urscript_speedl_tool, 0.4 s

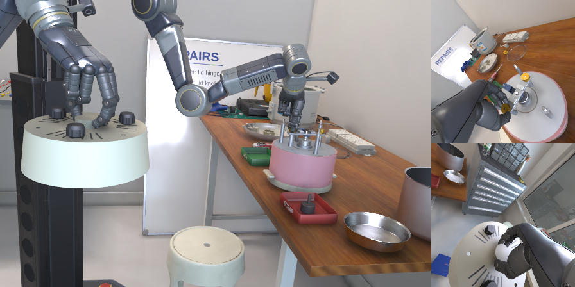R -189 154 631, 0 100 0, 89 0 -45, 32, tips 14 24 124, 24 69 125, 6 71 125, -10 43 56, -22 42 51. L 262 273 1198, 0 100 0, -23 0 -97, 15, tips 16 -32 124, 24 -62 125, 6 -63 125, -10 -40 62, -21 -40 56. Base. Camera 460, 2 28 96, 100 -9 0

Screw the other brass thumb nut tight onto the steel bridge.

speedl(in_tool([0.000, 0.000, 0.000, 0.00, 0.00, 0.00]), a=5) # right
rq_move(211) # right
set_thumb([0.000, 0.000, 0.000]) # right
set_index([0.000, 0.000, 0.000]) # right
set_middle([0.000, 0.000, 0.000]) # right
set_ring([0.000, 0.000, 0.000]) # right
set_little([0.000, 0.000, 0.000]) # right
speedl(in_tool([-0.001, 0.002, 0.001, -0.01, 0.01, 1.55]), a=5) # left
rq_move(254) # left
set_thumb([0.000, 0.000, 0.000]) # left
set_index([0.000, 0.000, 0.000]) # left
set_middle([-0.001, 0.003, -0.002]) # left
set_ring([0.000, 0.000, -0.007]) # left
set_little([-0.001, 0.000, -0.004]) # left
set_base([0.000, 0.000, 0.000])
